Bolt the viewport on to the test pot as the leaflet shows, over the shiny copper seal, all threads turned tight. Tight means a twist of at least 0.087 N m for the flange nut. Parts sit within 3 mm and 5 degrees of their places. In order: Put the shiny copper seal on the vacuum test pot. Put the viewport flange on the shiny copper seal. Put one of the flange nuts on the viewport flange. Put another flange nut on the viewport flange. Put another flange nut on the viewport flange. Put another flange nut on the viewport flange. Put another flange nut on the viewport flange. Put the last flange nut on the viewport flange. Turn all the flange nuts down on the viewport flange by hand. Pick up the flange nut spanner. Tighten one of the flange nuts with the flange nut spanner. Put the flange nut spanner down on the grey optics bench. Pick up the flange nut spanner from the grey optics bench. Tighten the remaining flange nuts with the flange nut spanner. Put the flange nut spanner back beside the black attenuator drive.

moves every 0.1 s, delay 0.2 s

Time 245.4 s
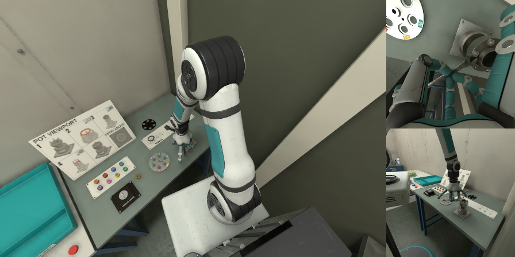C553 R491695366503600507599496514008t500487631i611464630m507510633r492509632l388463629e513543318

R499499504500501500500
R497499503500505500500
R495499502500510500500
R493499501500517500500
R491499500500522500500
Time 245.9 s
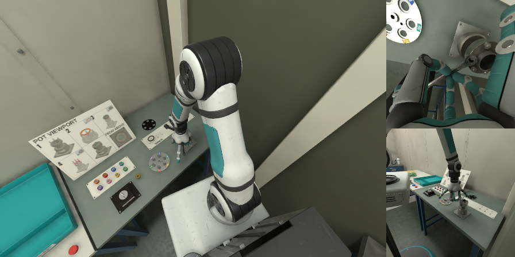C553 R489695368504600507600496507008t500487631i611464630m507510633r492509632l389463629e512544319

R491499500500523500500
R491499501500522501500
R493499501500520501500
R495499502500516500500
R497499501500509500500
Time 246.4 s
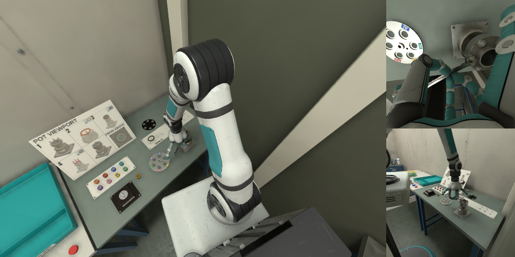C553 R484695368506600505595496470008t500487631i611464630m507510633r492509632l389463629e509545320

R500499500500503500500
hold
hold
R499499500500506500500
R496499502500512500500
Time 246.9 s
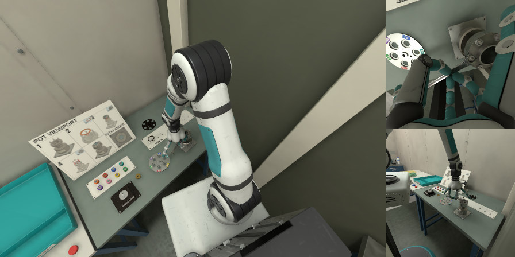C553 R483695369506600504591496459008t500487631i611464630m507510633r493509632l388463629e508546320

R495499502500514500500
R496499502500513500500
R499499501500508500500
hold
hold
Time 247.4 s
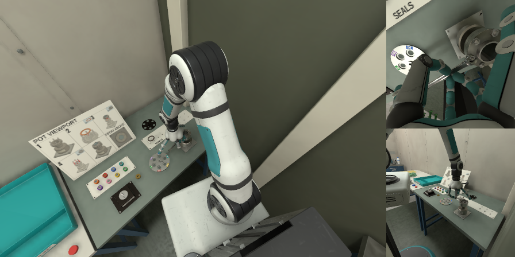C553 R481695370507600502581495441008t500487631i611464630m507510633r493509632l388463629e507547321

R503499499500494501500
R505499497500489501500
R505499497501492500500
hold
R501499497500500500500
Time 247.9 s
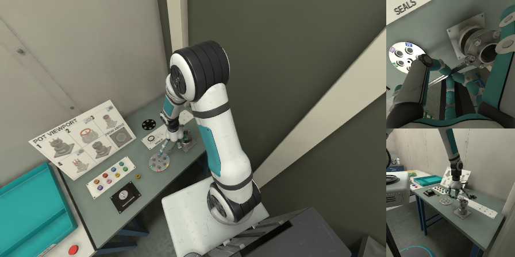C553 R481695369506600503586496448008t500487631i611464630m507510633r493509632l388463629e508547321

R500499496
R499499494
R499499493
R500499495
hold
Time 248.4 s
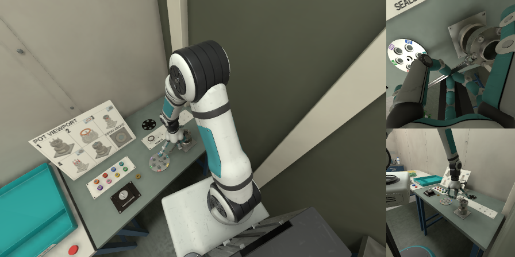C553 R481695367507600504586496449008t500487631i611464630m507510633r493509632l388463629e507546320

hold
R503496499500497501500
R506493498500492501500
R513493496500479501500
R520496496500466501500
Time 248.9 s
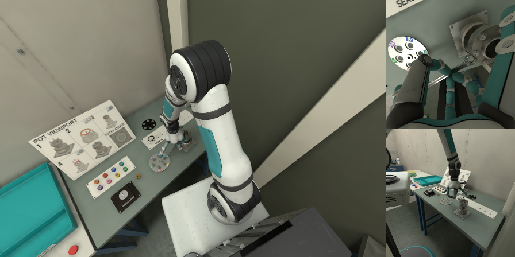C553 R481694366506600504588497452008t500487631i611464630m507510633r493509632l389463629e508545319

R523498498500460500500
R523499500500460500500
R521499504500462500500
R520500506500463500500
R518500508500464500500
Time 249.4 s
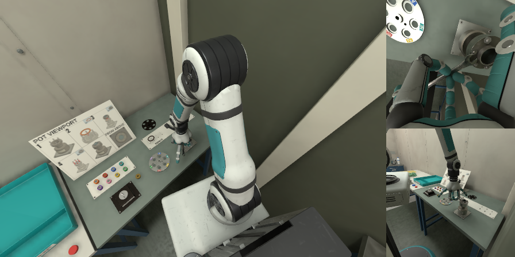C553 R492693366501600507598497522008t500487631i611464630m507510633r493509632l389463629e515542317

R517499510500464500500
R515499512500464500500
R513499515500464500500
R511499517500463500500
R509499518500461500500
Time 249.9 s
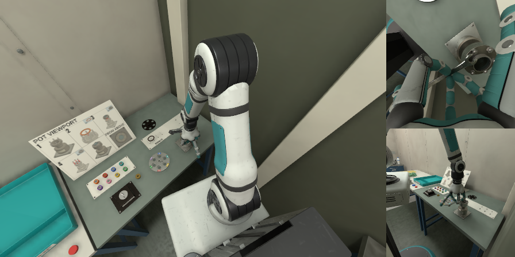C553 R500693372497600506567497574008t500487631i611464630m507510633r493509632l389463629e519542319

R506499520501459500500
R503499522500458500500
R499499523500456500500
R495500522500455501500
R491499521501455501500
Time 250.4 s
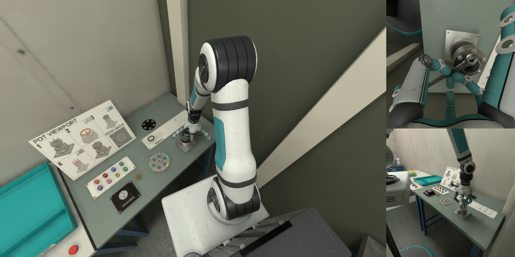C553 R503693383494600502497497600008t500487631i611464630m507510633r493509632l388463629e522545325

R488499519501455500500
R484499516500455500500
R481499513500455500500
R479499510501455500500
R478499506501455501500
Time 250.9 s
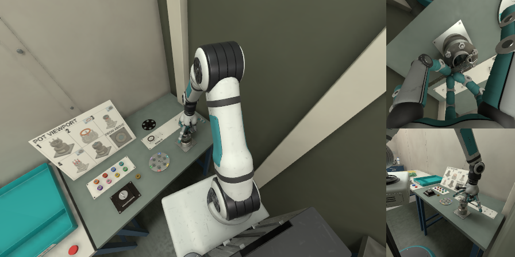C553 R496693393494600496422497563008t500487631i611464630m507510632r493509632l388463629e519551333

R477499502500455501500
R477499498500455500500
R478499494501456500500
R479499490501456501500
R481498486500455501500
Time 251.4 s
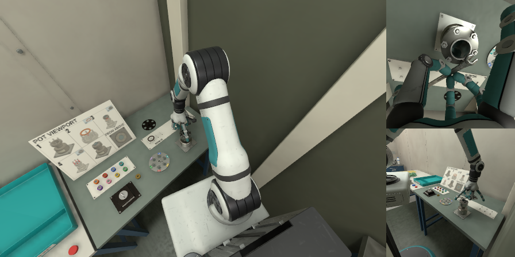C553 R482693395499600493404497474008t500487631i611464630m507510632r493509632l388463629e511556335

R484499483500455500500
R487499480500455500500
R490499479500456500500
R494499478500457501500
R497500480500462501500
